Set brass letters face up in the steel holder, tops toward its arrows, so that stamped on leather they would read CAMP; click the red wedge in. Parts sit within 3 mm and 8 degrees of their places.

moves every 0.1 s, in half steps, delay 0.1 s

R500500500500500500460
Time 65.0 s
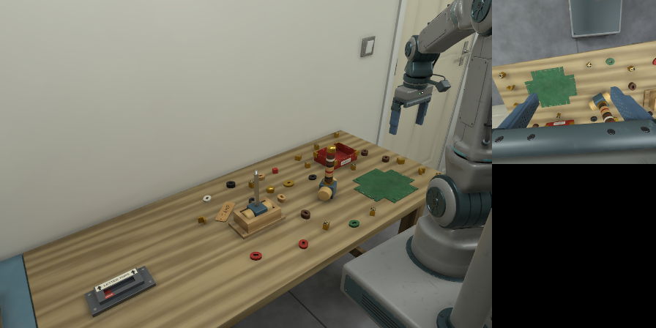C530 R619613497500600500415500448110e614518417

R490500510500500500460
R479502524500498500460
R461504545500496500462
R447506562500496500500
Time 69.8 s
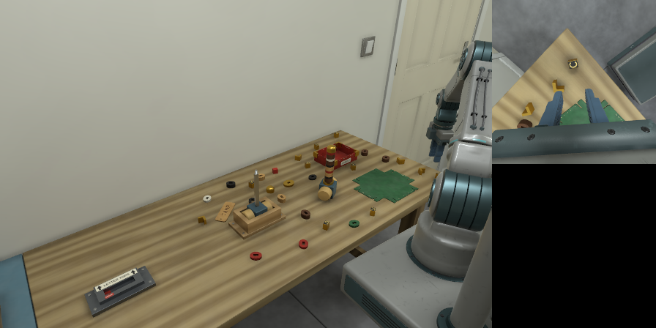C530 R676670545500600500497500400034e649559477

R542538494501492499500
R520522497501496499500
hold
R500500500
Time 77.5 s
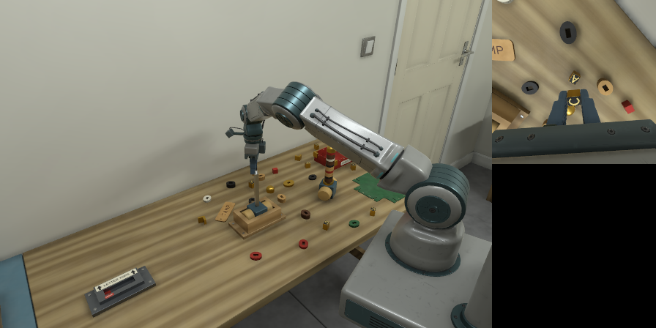C530 R498673537500600500513500599019e528579461

B517502589
B517502590
B517502588
B517502586
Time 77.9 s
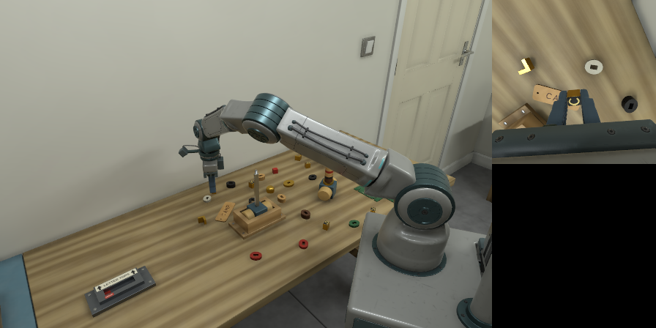C530 R462673507500600500488500599019e510579441

B516502583
B515502579
B514501575
B514501570
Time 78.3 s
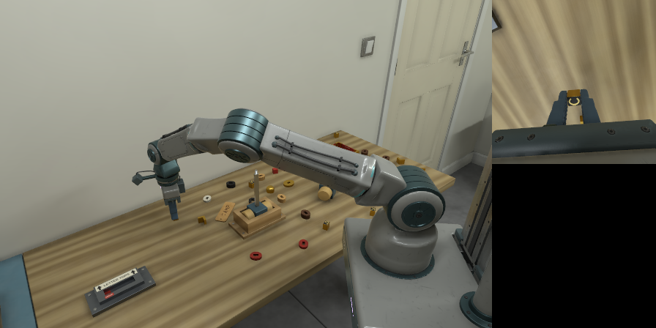C530 R436673471500600500465500594019e497579419

B513501564
B512501559
R501498501 B510501551
B508501543
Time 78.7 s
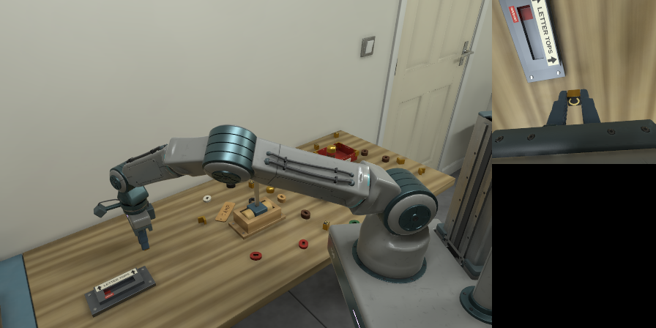C530 R423673443500600500449500586019e492579399

B506501535
R500500503 B505501527
B503501518
R501500501 B502501509
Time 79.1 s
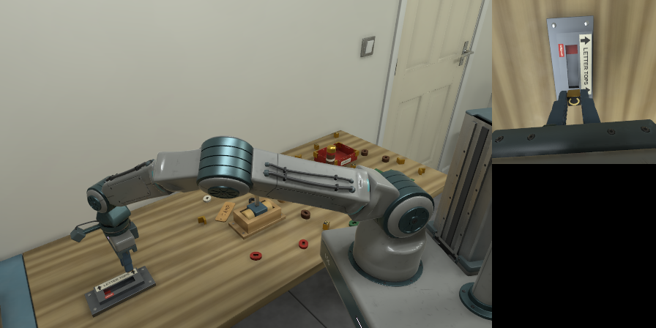C530 R416673420500600500439500579019e490579388

R501500504
R500498503
hold
hold
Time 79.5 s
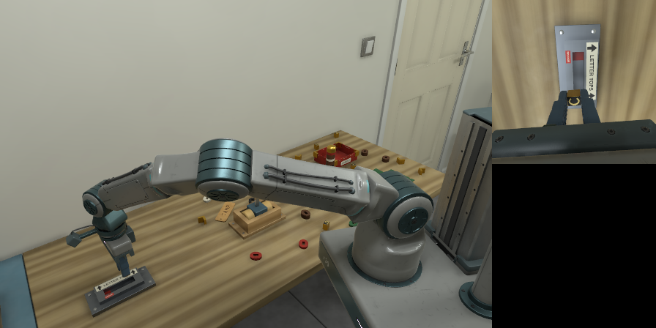C530 R416673418500600500438500578019e490579387

R500512511500506500500 B500500500
R502524521500512500500
R503526520
R501518507
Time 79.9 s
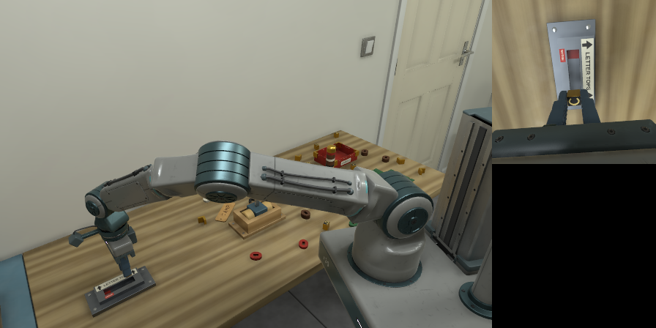C530 R416675420500600500441500581019e489580388

R500518500
R500524500
R501526501
R500524500
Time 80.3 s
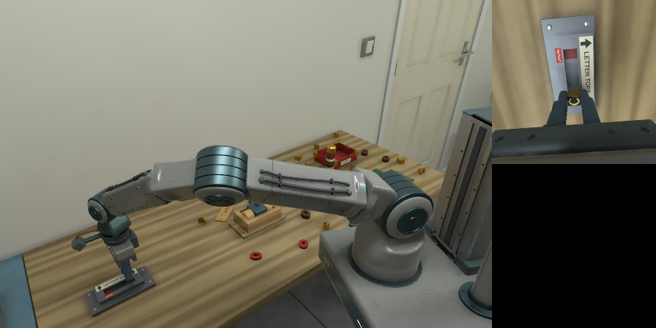C530 R416681421500600500442500581019e488583388

R501520501
R501516501
R503508503
R501504501
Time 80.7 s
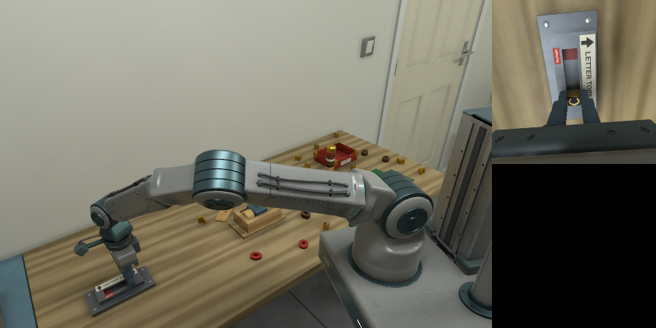C530 R416684421500600500442500581019e487585389

hold
R500500500
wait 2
R500500500500500500515
hold
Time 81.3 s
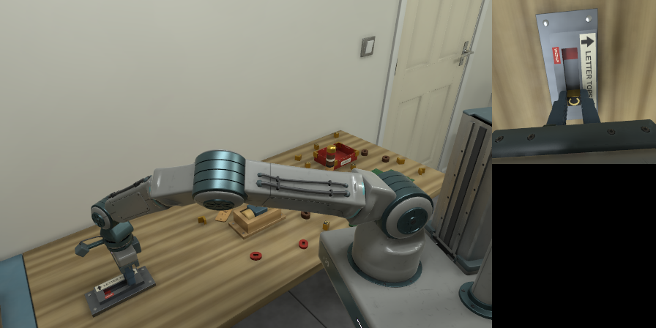C530 R416685422500600500442500581019e487585389

hold
hold
R501488501
R503468503
R510456516
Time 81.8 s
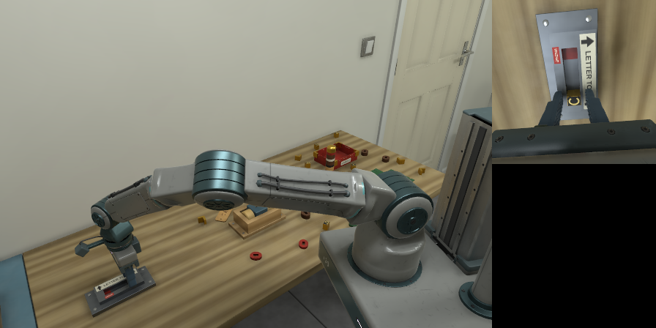C530 R416684422500600500442500581034e487585389

R524456535
R543464559
R557472579
R563480590
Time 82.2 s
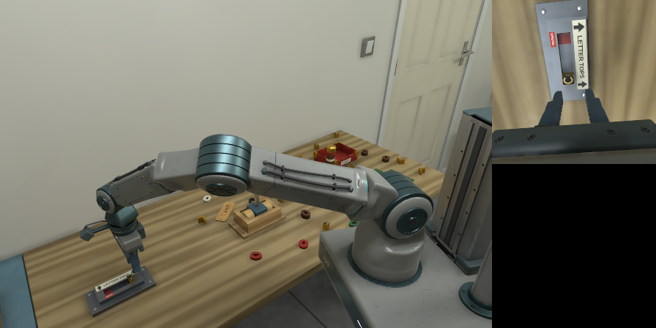C530 R420677426500600500442500581034e490577391

R565486596500498500500
R565490596
R568492596500498500500
R568496596500496500500
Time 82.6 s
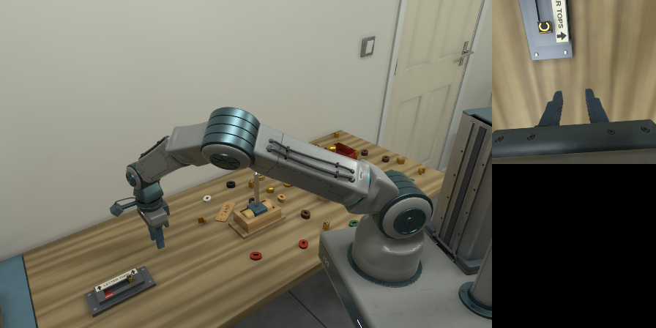C530 R433673444500600500441500581034e493568399

R567498594
R561500589
R554500576500498500500
R548502568500496500500e506496537
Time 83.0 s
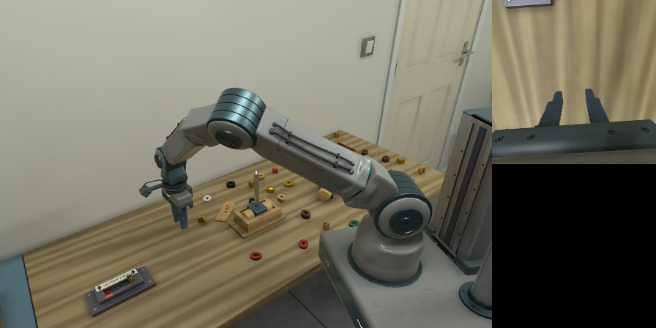C530 R448672466500600500440500580034e496564411

R546500565e506500537
R550502572501498499500
R560502585501496499500
R565502593
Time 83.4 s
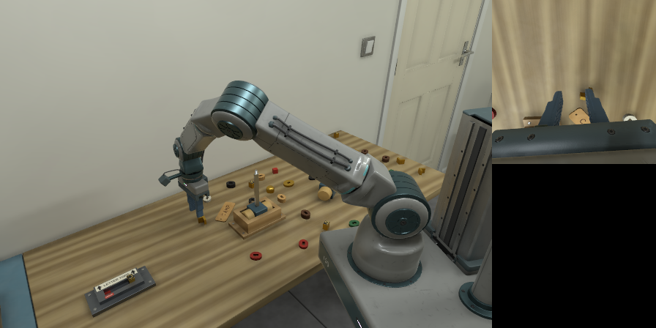C530 R456672478500600499438500579034e497563419

R568504596500496500500
R565504596500496500500
R568504596500496500500
R568504596500496500500
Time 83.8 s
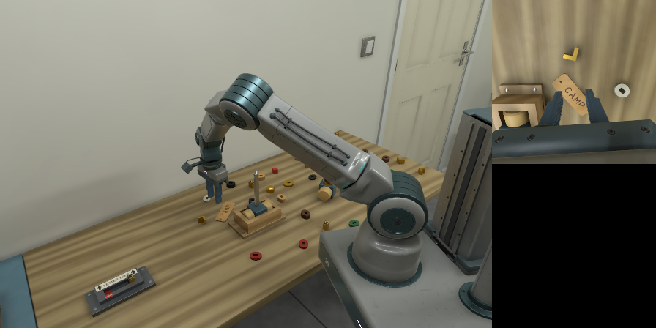C530 R470673496500600500436500577034e501564433

R568506596501496501500
R567508594501496501500
R567510594500496500500
R565512593
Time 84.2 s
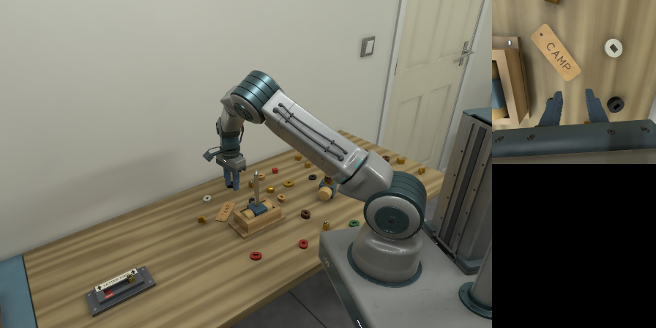C530 R485674518500600500434500575034e506567448

R564516592501496499500
R554518576
R541522558
R524520535
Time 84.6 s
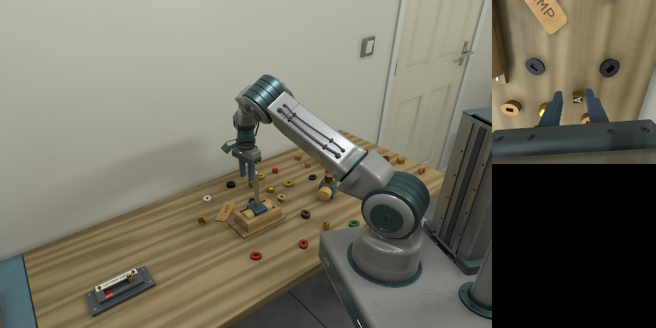C530 R497677535500600500432500573034e512574462

hold
hold
hold
hold
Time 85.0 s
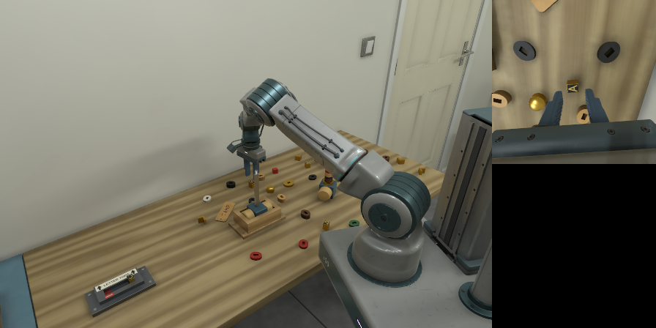C530 R501680541500600500432500573034e514577466

R503510500
R503522500
R503530500
R500530500
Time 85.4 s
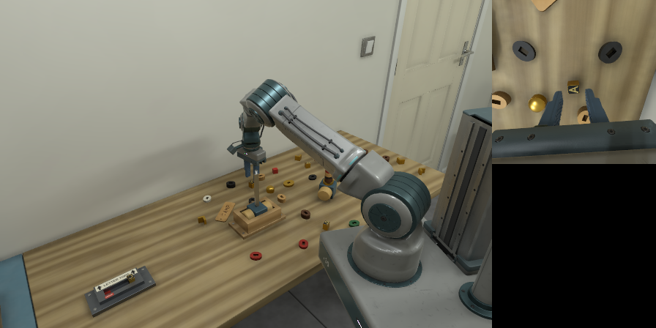C530 R501682541500600500432500573034e514578466

R501524499
R500516500
R500508500
hold
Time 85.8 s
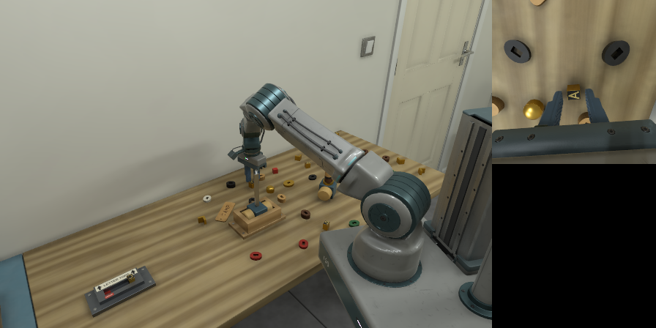C530 R501687541500600500432500573034e513581467

hold
hold
R500498500500500500466
hold
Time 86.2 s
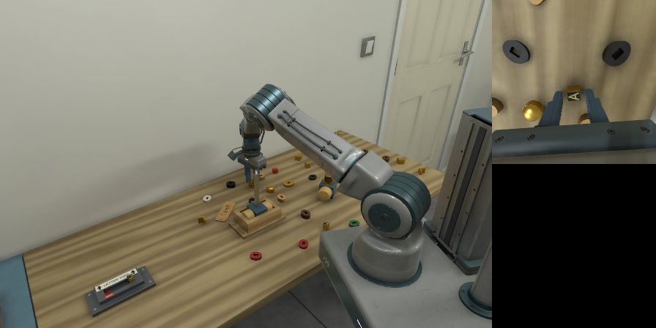C530 R501687541500600500432500573032e513581467

hold
R500500500
R500488500
R499466499
R493440490500492500500
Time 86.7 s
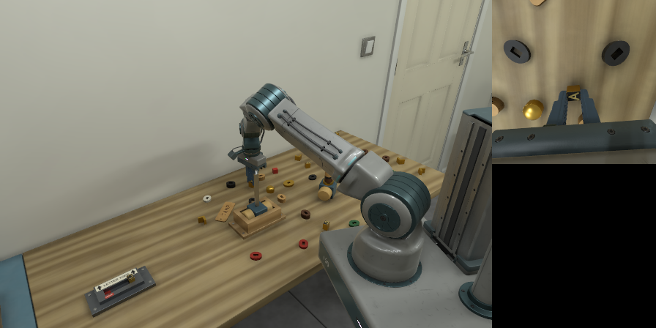C530 R501686541500600500432500573019e513581467

R484424476500478500500
R472418461500464500500
R460416444500450500500
R449426430500438500500
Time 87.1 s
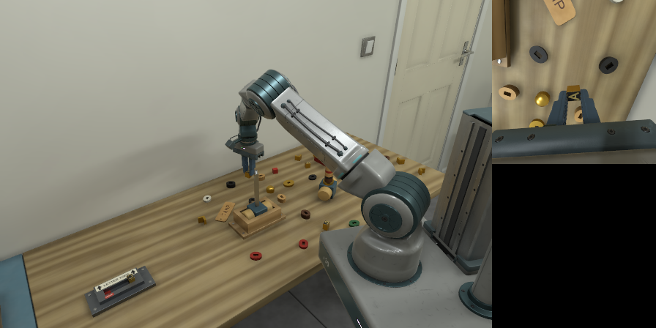C530 R497671535500600500420500560019e514570461

R442440417500432500500
R436458411499432499500
R432476407499430499500
R429492401500430500500e487472445
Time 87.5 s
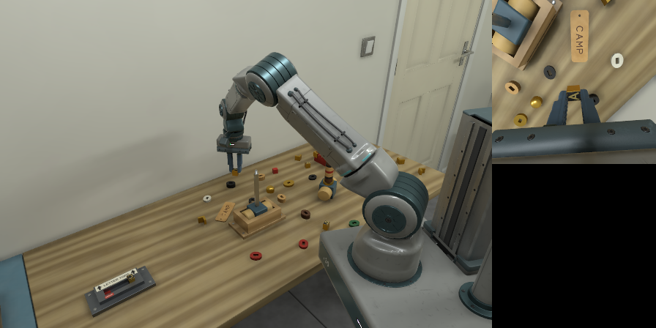C530 R485660518500600500401500517019e514557449

R426504399500430500500
R425512394500432500500
R423520396500432500500
R425522397499432501500
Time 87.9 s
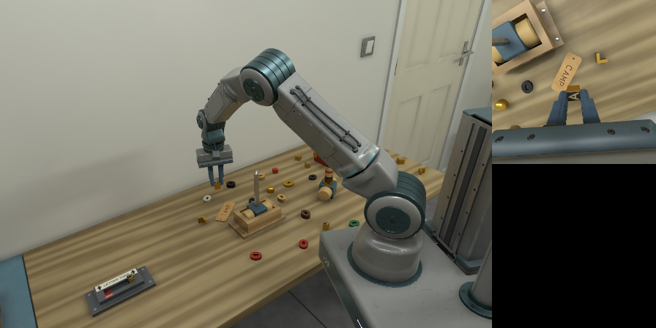C530 R470661498500600500405500468019e512553438

R425518397499432501500
R427512397500432500500
R427508397500432500500
R426506399500430500500
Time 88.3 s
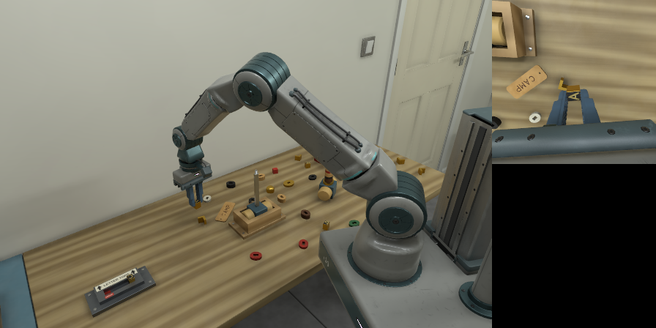C530 R457664479500600500427500431019e508553431

R426506399500430500500
R426506399500430500500
R425508397500432503500
R425510397500432503500
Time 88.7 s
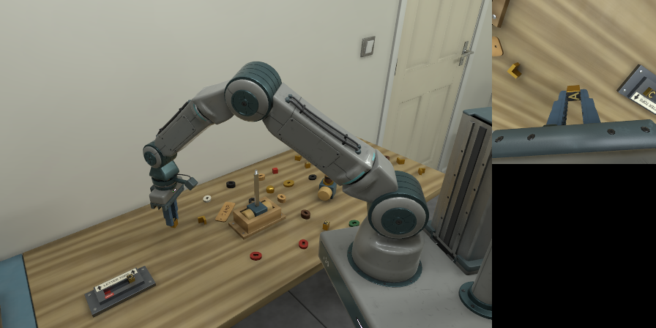C530 R440666456500600500475500403019e504555424

R427512397500432500500
R427514400500432500500
R429518401500434500500
R436522411499440501500
